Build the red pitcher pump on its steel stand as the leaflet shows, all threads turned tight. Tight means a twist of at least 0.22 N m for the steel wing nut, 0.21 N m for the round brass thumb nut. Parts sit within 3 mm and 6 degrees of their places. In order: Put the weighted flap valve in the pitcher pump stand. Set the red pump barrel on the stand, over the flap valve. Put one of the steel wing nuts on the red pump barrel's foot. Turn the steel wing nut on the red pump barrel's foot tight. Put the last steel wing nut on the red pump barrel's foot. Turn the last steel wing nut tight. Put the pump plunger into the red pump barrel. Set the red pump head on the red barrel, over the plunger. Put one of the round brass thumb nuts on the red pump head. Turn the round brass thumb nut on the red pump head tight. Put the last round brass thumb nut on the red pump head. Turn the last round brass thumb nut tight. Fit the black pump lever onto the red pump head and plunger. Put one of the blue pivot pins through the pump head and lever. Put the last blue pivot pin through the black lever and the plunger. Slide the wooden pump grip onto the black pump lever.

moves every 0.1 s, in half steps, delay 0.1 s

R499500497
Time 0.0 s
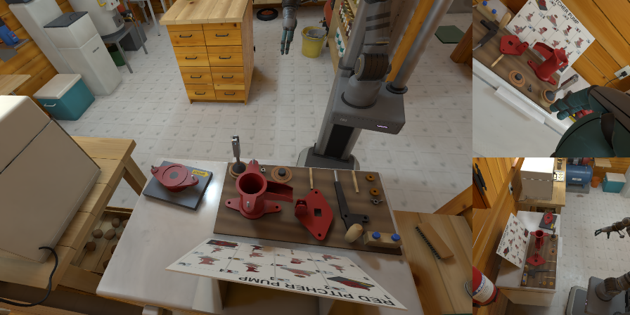C551 R539601460500600500464500407081t513490603i520589604m505590605e621572492

hold
Ri501500500
Rm501500500
Ri502500500m502500500
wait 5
R499494497
R499480497e500482500
R499462497e500464500
R499446497e500448500
R501440498e498444499
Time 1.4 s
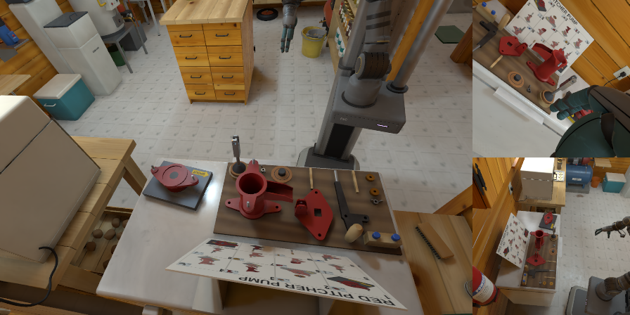C551 R539598460500600500464500407081t513490603i520589604m505590605e621570492

R501442498e500444500
R499454497e502446501
R499472497
hold
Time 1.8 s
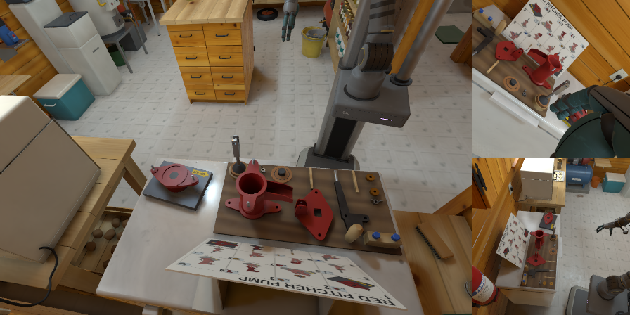C551 R539589460500600500464500407081t513490603i520589604m505590605e621561492

hold
hold
R494504476504500506500t500502501i500495501m500497500
R489512451510500514500t500508501i500489501m500492500
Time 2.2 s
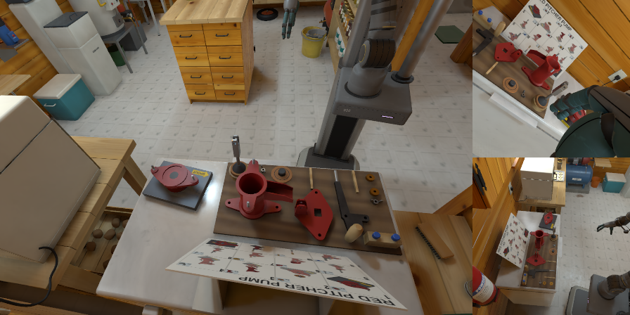C551 R539587460500600500464500407081t513490603i520589604m505590605e621558492

R483524410517502523500t500512501i500486501m500488500
R479534379521502529500t500512501i500488500m500488500
R475550358522502532500i500489500m500488500
R473564351521498529500t500505499i500496500m500489500
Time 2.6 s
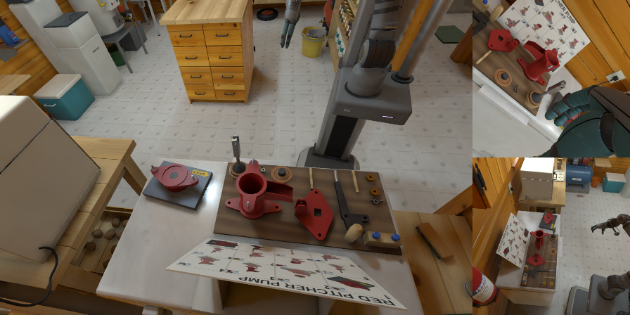C551 R536591446487599509463504407060t513502606i520573606m505577605e623557487

R473578351517496523500t500503498i500496500m500495500
R473588355515494516500t500507499m500496500
R476598360511494511500t500508500i500493499m500494499
R477608367507494505500t500501500i500499500m500499500
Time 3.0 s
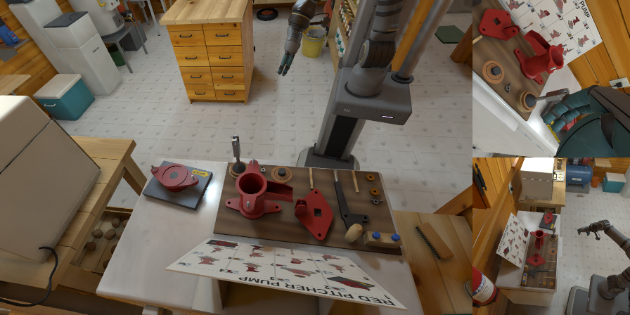C551 R531604422475595519464509407047t513508605i520568606m505568605e621553474

R478614376503496499500t500504500i500498500m500498500
R481620382498496495500t500501500i500503500m500502500
R483624387493498489500t500501500m500501500
R488628391490500486500
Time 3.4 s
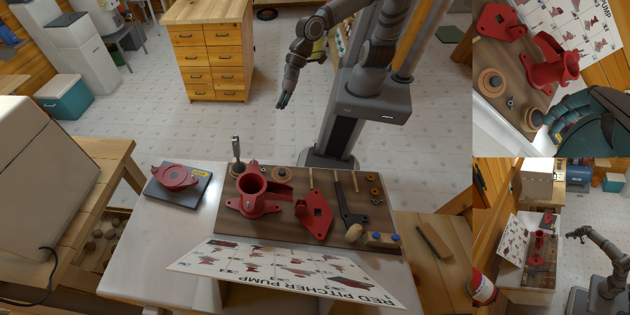C551 R528623402475595520467512406042t513512605i520567605m505567605e616555450

R491630394486504482500
R496632396481506478500
R501628400475508476500
R506620406474510473500
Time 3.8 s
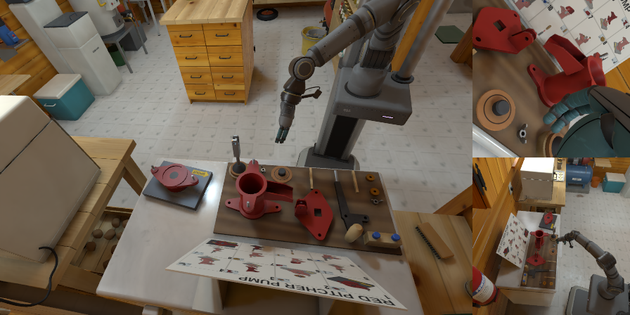C551 R527644384486598514466508406043t513512605i520568605m505567605e608564432

R506596423476510478500
R504570444481508482500
R502540467
hold
